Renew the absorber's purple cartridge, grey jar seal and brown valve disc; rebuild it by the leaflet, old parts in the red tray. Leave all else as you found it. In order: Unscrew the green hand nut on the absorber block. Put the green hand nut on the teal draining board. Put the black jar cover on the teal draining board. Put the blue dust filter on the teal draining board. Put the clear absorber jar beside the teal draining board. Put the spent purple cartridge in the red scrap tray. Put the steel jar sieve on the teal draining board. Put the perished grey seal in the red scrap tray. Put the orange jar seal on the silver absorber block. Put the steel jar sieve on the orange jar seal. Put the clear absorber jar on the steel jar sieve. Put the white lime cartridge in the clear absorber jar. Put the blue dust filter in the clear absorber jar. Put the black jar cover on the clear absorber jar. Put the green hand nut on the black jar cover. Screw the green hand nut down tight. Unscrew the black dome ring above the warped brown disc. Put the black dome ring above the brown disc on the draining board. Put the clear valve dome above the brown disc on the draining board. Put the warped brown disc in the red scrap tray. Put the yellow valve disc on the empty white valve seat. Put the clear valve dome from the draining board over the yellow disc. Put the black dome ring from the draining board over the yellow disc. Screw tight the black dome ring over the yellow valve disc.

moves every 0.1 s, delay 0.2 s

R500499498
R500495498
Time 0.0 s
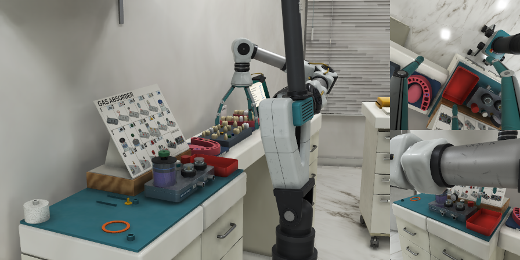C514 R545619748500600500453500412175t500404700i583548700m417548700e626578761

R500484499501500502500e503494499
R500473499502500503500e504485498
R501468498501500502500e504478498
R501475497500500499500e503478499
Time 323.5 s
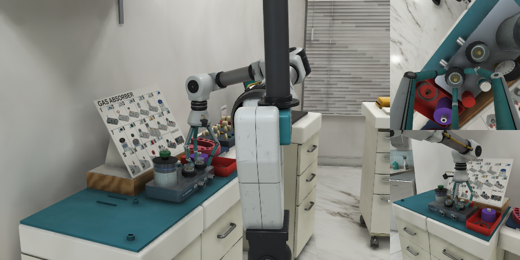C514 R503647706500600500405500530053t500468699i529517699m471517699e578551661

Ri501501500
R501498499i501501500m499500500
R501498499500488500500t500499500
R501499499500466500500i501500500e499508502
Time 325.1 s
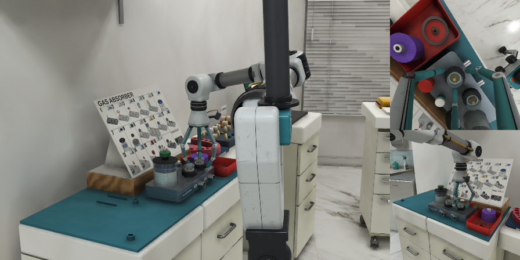C514 R503648706500600500507500400060t500463700i531518699m468518699e579555661

R501498499500435501500e499505501
R501499498500435501500
R501499498500434500500
R501498498500434500500
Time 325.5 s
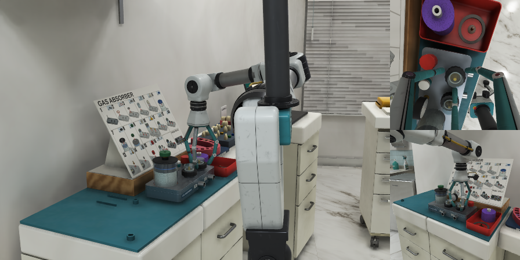C514 R503648706500600500578500438060t500463700i531518699m468518699e579556661

R500498499500434500500e498506502
R501498499500435500500
R501498499500434500500
R501499498500434500500
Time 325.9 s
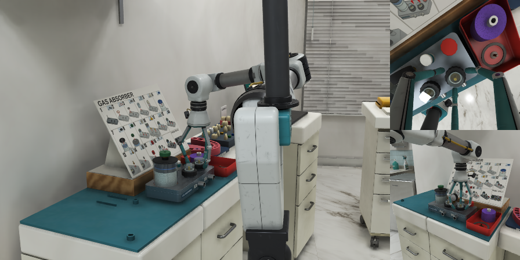C514 R503648706500600500599500515060t500463700i531518699m468518699e579556661

R500498498500434500500e499506501
R500498499500435501500
R500498499500435501500
R501499499500435500500
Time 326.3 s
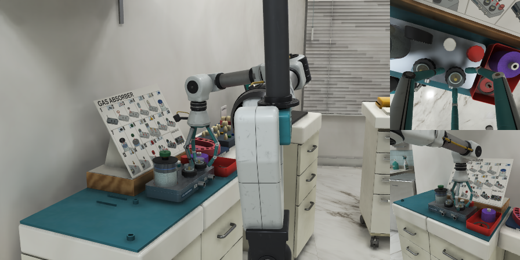C514 R503648706500600500556500583060t500463700i531518699m468518699e579557661

R501499498500434500500t500505500i496498501m504498501
R501499499500434500500
R501498499500446500500t500506500i496498500m504498500e497506502
R501498499500468500500t500506500i495497500m500500499
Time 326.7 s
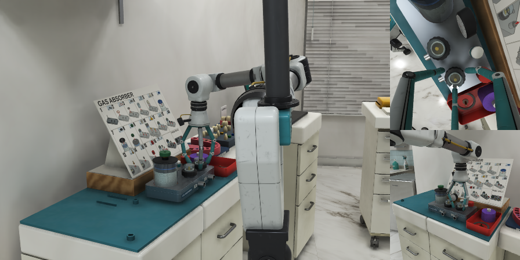C514 R503648706500600500479500598059t500464700i531518699m469518699e580558661

Rt500503499i496497499m504498499
Rt500508498i489493497m512494498
Rt500513496i483489494m519490495
Rt500515496i481489494m520490495
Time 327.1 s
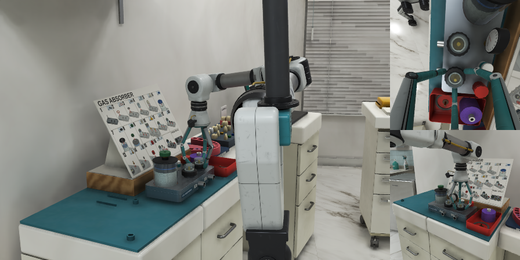C514 R503648706500600500435500576053t500468700i527517700m470516699e580559661

R500498498500512500500
R500497498500534500500
R500498499500553500500m518490495
R500498499500563500500m518489495
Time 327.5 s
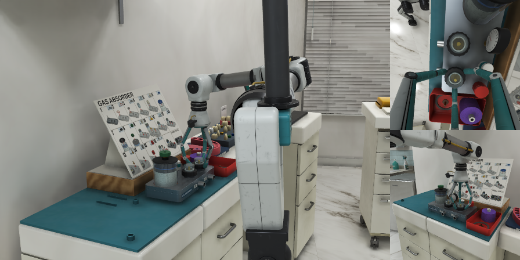C514 R503648706500600500438500579050t500469699i527515700m472516699e580559661

R500498498500565500500e498501501
R501498498500566500500
R501498498500566500500
R501498498500566500500
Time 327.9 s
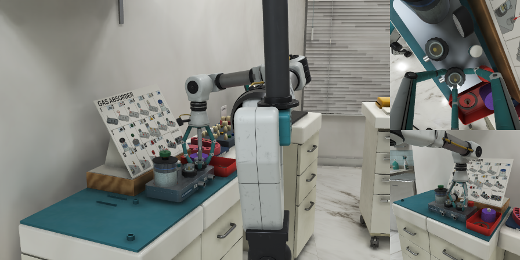C514 R503648706500600500504500600050t500469699i527516700m472516699e579558661

R501497498500566500500e498501501
R501497498501566500500
R501498498501566500500
R501498498500566500500
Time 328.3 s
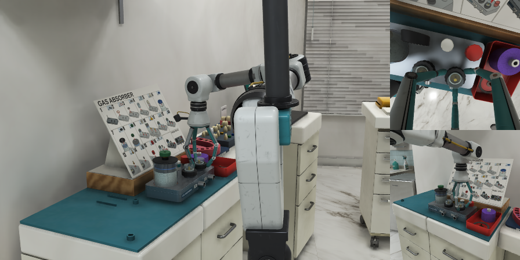C514 R503648706500600500576500565050t500470699i527516700m472516699e579557661

R501498498500566500500t500513497i480491494m517488495e498502501
R501497498500566500500
R500497498500566500500
R500497498500566500500
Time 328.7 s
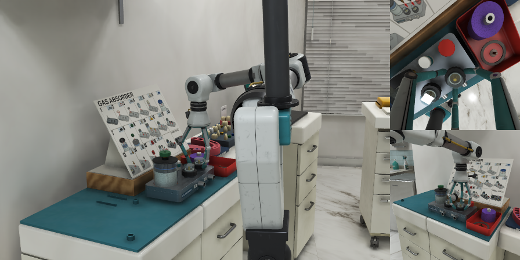C514 R503648706500600500599500488050t500470699i528515700m473516699e579556661

R500497497500565500500
R500498497501565500500e498501501
R500498497501566500500
R500497497500566500500
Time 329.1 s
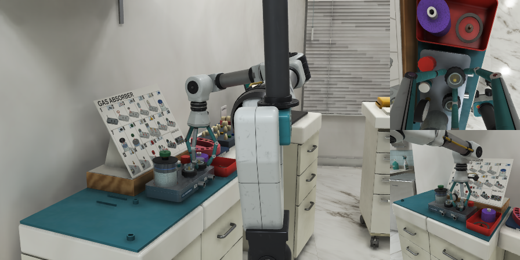C514 R503648707500600500559500419050t500469699i527516700m472516699e579555661

R500497498500566500500
R500498498500566500500e496501502
R500497498500566500500
R500498498500566500500
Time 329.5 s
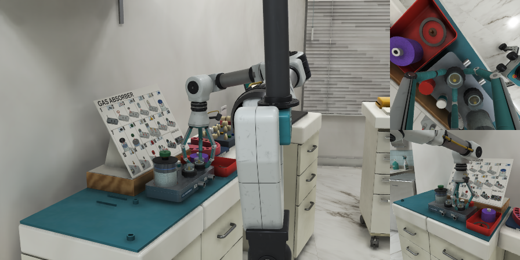C514 R503648706500600500481500402050t500469699i527515699m472515699e579554661

R500498498500566500500
R499497498500566500500e496502502
R500497498500565500500t500507499i490496498m509495498
R500498498500565500500t500501500i501500500m501500500
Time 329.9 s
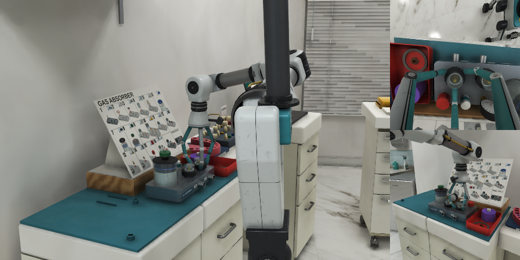C514 R503648706500600500415500447050t500469699i527516699m472515699e578553661

R500498498500553500500t500499500i501501500m499501500
R500498499500532500500t500499500i502501500m499501500
R500498499500513500500t500498500i502501500m499501500
Rt500498500i502502500m498501500
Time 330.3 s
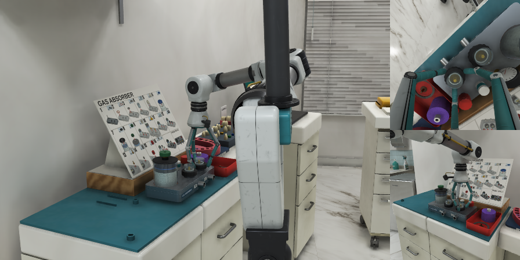C514 R503648706500600500402500522053t500467699i528516700m470516699e578552661

Rt500498500i502502500
hold
R501498499500488500500i502501500
R501498499500467500500t500499500e498507502
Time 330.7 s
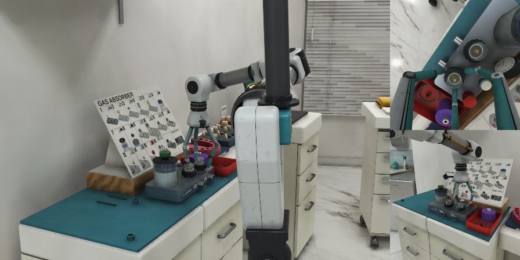C514 R503648706500600500406500533058t500465699i530518700m469518699e578552661

R501498499500449500500i501500500
R501499499500440500500m500501500
R501499498500438500500
R501499498500437500500e498507502
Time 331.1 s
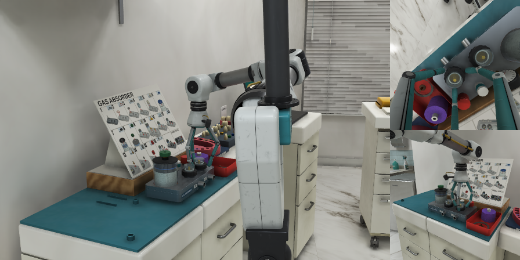C514 R503648706500600500400500500060t500464699i532519700m468518699e578553661

R501498498500437500500
R501498498500437500500
R500498499500437500500
R500498499500437500500
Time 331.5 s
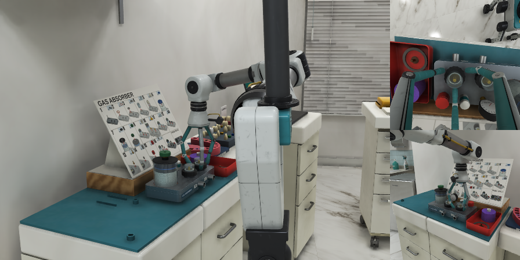C514 R503648706500600500429500430060t500464699i532518700m469518699e578554661

R500499499500437500500e498507502
R501499499500437501500
R501498498500437501500
R501498498500437500500
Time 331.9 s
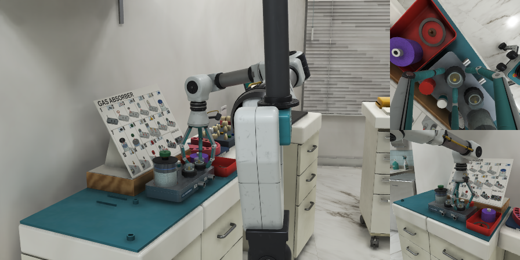C514 R503648706501600500499500400060t500464699i532518700m469518699e578555661

R500498498500437500500e499505501
R500499499500437500500
R501499499500437501500t500505500i496497500m504497500
R501498499500437500500
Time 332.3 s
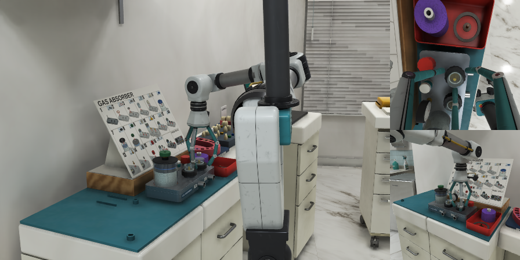C514 R503648706500600500571500429060t500464699i532518700m469518699e579556661

R501498498500449500500t500505500i496498500m504497500
R501498498500469500500t500501500i499500500m501500500
Rt500511497i485491496m515493496
Rt500523493i471482490m529485490
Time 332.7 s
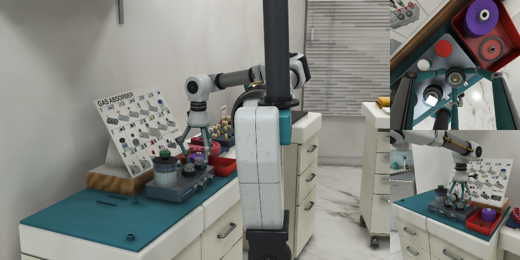C514 R503648706500600500600500496054t500468700i529517700m471516700e579556661

Rt500531490i462477485m539479485
Ri462478485
R501498499500512500500m537478485e499505501
R501498499500533500500
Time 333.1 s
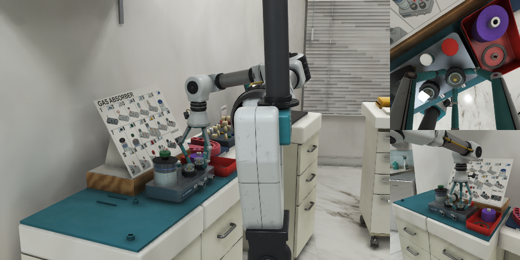C514 R503648706500600500600500507049t500470698i527516699m473516699e579556661

R501498499500551500500
R501498498501560500500
R501498498501563500500e498501501
R501498498500563500500
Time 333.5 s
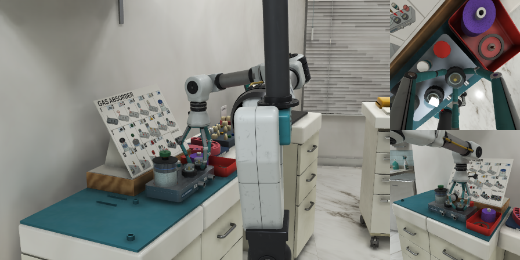C514 R503648706500600500597500475049t500470698i528515699m474516699e579556661

R501498498500556500500
R501498498500543500500
R501498498500531500500t500529491i461480484m536477485
R501498498500526500500
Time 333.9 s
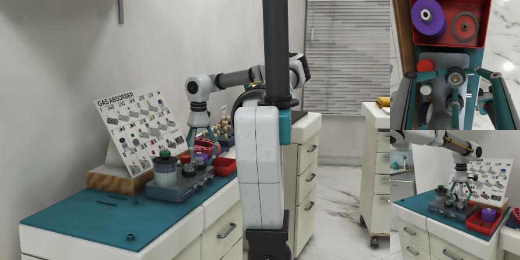C514 R503648706500600500553500415049t500470698i528515699m474516699e579556661

R501498497500524500500
R501498497500524500500
R501498497500524500500e499505501
R501498498500524500500i461481485m535476486
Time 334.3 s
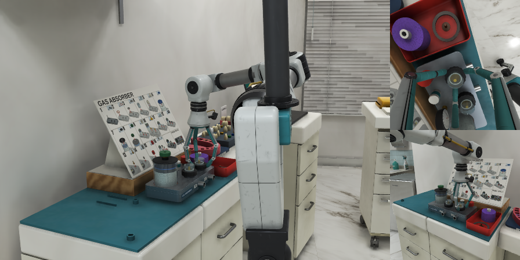C514 R503648707500600500518500402049t500470698i528515699m474516699e579555661

R501498497500524500500
R501497497500524499500i460483485m534475486
R501497497500521499500
R501498497500516500500
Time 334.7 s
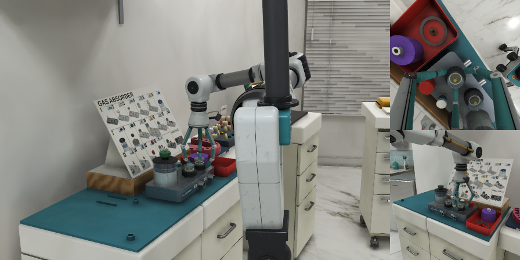C514 R503649707500600500489500401049t500470698i528514699m474517699e579555661

R501498498500500500500i458486485m531472486
Ri456488484m530470485
hold
hold
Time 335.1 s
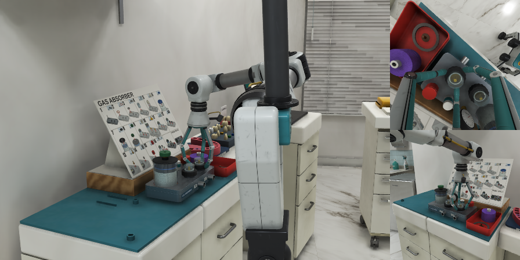C514 R503649707500600500472499404049t500470698i530512699m476519699e579555661

Ri457488484m531470485
Rt500528491i460485485m532473486
Rt500513497i480494495m515486495
Rt500499500i500500501m500500501
Ri501501500m499501500
Rt500499500m498501500
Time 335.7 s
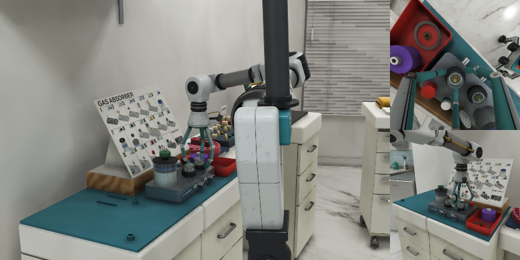C514 R503649707500600499477499403049t500469698i529513699m475517699e578555661

Rt500499500i501502500
Rt500498500i501502500m498501500
Ri502502500
Ri501501500
Ri500501500m498500500
Rt500499500i500502500m497499500
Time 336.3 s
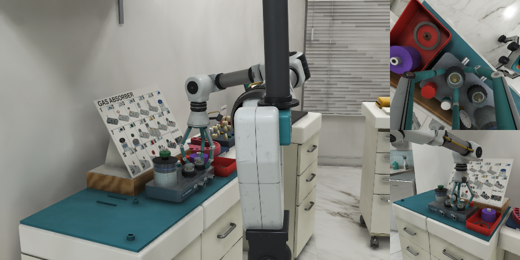C514 R503648706500600500476500403058t500465699i533515699m472520699e578555661

Rt500499501i500502500
Rt500499501i500502500
hold
Rt500499500m499500501
R501491499
R501479499
R501465495501502500500
R502453489500504500500
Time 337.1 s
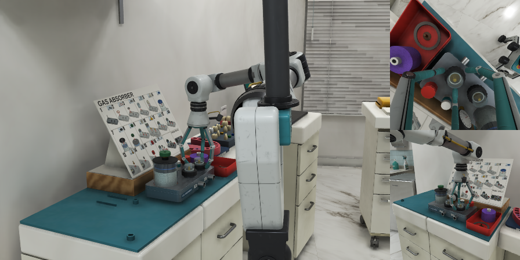C514 R503648706500600500476500403061t500463700i532518699m468519700e578555661

R503446479500506500500t500494500i505503500m495503500e512491493
R505444470500507500500t500488500i510506500m490506500e515490491
R506447462500508500500t500487500i511507500m489506500
R506451458500508500500i508505500
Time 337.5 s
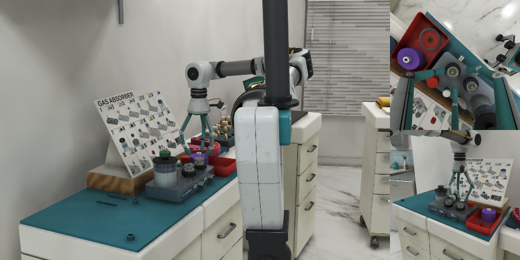C514 R503633703500600500472500404064t500461700i533519699m467519700e582551659

R506457458500508500500
R506465460499508500500
R505475466499508500500
R504484473499508499500e507498495
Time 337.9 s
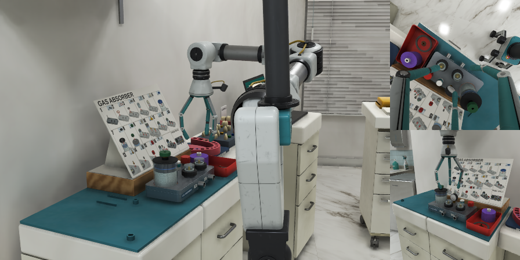C514 R506616690500600501462501407089t500449700i544525699m456525700e589546655

R503491482
R501496491499503500500
hold
hold
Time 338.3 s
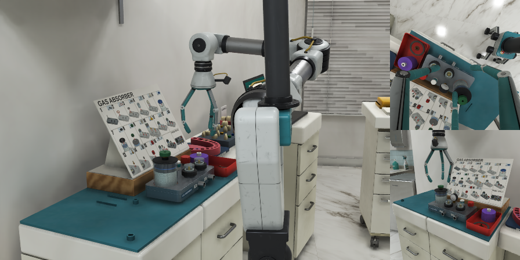C514 R507609680500600501454501411089t500449700i544526699m456525700e592544652

R501499499500500500500
hold
hold
hold
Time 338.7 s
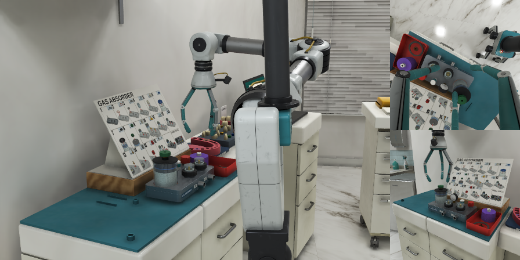C514 R507609679500600500453500412089t500449700i544526699m456525700e592544652

R500499498
hold
hold
hold
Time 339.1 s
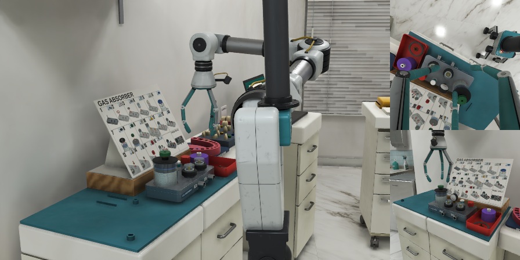C514 R507609679500600500453500412089t500449700i544526699m456525700e592544652

hold
hold
hold
hold
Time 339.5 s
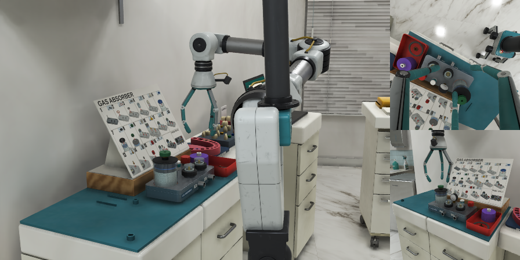C514 R507609679500600500453500412089t500449700i544526699m456525700e592544652

done
